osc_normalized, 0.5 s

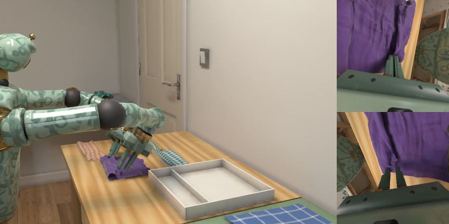R 531 -83 43, -53 10 -84, 84 -4 -54, 16. L 530 96 25, -57 -46 -68, -77 2 63, 2. Base. Camera 189 -1307 521, 39 90 -21, 92 -40 -1

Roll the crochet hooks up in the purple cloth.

[-0.022, 0.047, 0.092, -0.001, -0.235, 0.001, 0.39, 0.000, 0.000, 0.000, 0.000, 0.000, 0.000, 0.93, 0.000, 0.000, 0.000]
